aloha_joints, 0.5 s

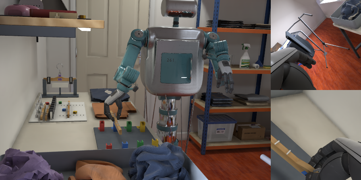R joints 43 22 -12 71 -4 -104 83, 538 -417 114, -1 15 -99, 5 -99 -15, 8, tips 16 34 124, 24 57 125, 7 57 125. L joints 47 4 -25 103 6 -106 26, 545 118 266, 0 0 -100, -100 0 0, 96, tips 15 12 123, 21 -106 124, 4 -106 125. Torso joints 375. Base. Camera 1902 -547 548, -96 16 -21, 15 99 4
[0.824, 0.073, -0.429, 1.795, 0.111, -1.853, 0.453, 1.00, 0.015, 0.012, 0.123, 0.021, -0.106, 0.124, 0.004, -0.106, 0.125, 0.743, 0.386, -0.207, 1.238, -0.062, -1.822, 1.444, 0.08, 0.016, 0.034, 0.124, 0.024, 0.057, 0.125, 0.007, 0.057, 0.125, 0.375, 0.000, 0.000, 0.000]

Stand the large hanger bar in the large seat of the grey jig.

[0.823, 0.074, -0.428, 1.795, 0.112, -1.853, 0.453, 1.00, 0.015, 0.012, 0.123, 0.021, -0.106, 0.124, 0.004, -0.106, 0.125, 0.881, 0.294, -0.254, 0.959, -0.108, -1.687, 1.487, 0.00, 0.017, 0.043, 0.121, 0.023, 0.053, 0.124, 0.006, 0.053, 0.123, 0.375, 0.000, 0.000, 0.000]
